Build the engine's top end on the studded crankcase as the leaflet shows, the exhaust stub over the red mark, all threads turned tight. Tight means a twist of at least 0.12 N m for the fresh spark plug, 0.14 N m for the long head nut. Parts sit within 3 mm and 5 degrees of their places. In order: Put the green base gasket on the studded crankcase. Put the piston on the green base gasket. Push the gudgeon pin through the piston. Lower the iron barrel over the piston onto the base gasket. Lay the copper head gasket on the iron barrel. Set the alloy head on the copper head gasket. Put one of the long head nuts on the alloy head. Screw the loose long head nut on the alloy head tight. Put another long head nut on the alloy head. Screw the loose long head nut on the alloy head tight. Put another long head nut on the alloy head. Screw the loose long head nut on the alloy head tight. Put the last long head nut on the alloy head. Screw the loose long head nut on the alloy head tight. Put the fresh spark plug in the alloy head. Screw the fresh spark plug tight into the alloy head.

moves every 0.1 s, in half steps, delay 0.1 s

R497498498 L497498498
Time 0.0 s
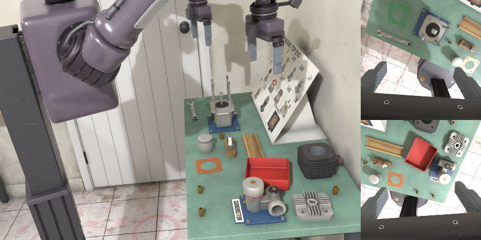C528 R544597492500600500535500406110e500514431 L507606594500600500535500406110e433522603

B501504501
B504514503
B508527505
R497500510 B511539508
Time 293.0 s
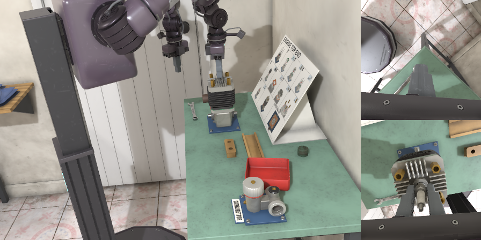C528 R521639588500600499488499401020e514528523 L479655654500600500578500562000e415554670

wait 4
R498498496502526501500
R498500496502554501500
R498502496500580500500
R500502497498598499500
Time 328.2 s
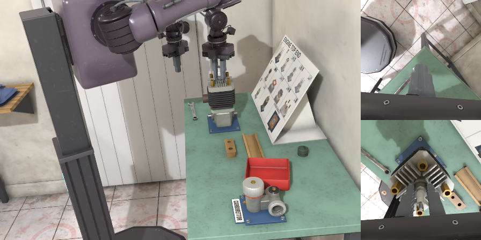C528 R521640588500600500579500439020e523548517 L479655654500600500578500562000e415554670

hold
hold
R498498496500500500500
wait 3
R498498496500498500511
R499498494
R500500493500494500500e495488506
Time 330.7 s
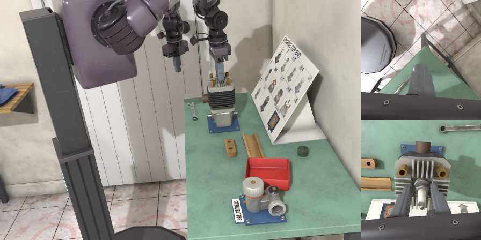C528 R521641587500600499466501594031e512527524 L479655654500600500578500562000e415554670

R500498497500382500500e499502504
R500498497502384501500e499502504
R500498497502384501500e500504503
R498500496500384500500e500504503
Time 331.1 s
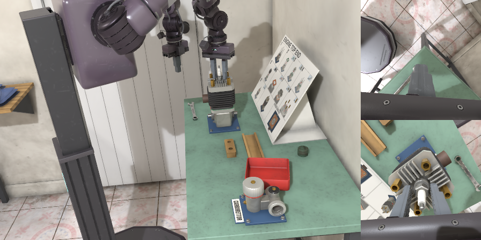C528 R521640587500600500402500522031e512527524 L480655654500600500578500562000e415554670

R498500496500384500500e499504504
R500498497500382500500e500504503
R500498497500382500500e499502504
R498498499500386500500e503506502
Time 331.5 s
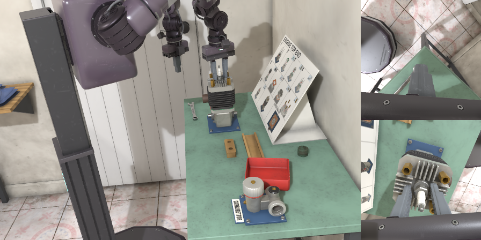C528 R521640587500600500415500447031e512527524 L479655654500600500578500562000e415554670

R497498498500396500500e507512500
R498500496500410500500
R500500497500434500500
R500498497500456500500
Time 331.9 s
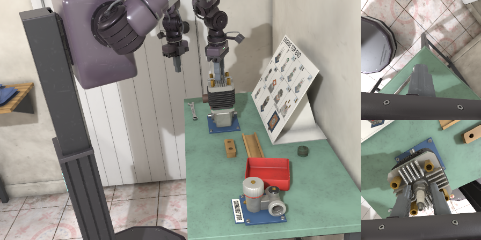C528 R521641587500600500473500404031e511526525 L480655654500600500578500562000e415554670

R497498498502478501500
R498498496
R501498496500500500500
hold
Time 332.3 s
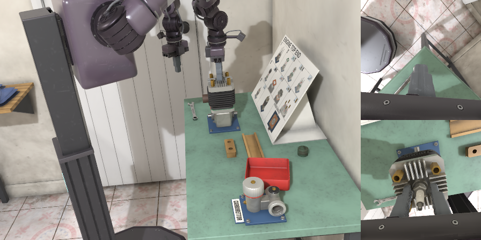C528 R521640587500600500487500401031e511526525 L479655654500600500578500562000e415554670

R498498499500500500469
R498498499500502500500
R497500498500504500500
R498500496500508500500
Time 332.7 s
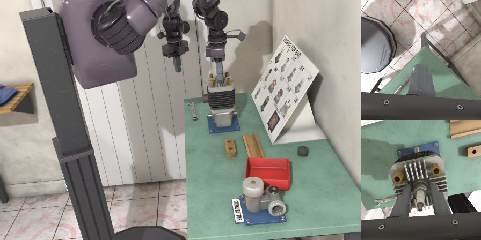C528 R521640588500600500486500401029e511526525 L479655654500600500578500562000e415554670

R498498496500516500500
R499498494500536500500
R499498494500558500500
R498498496500584500500
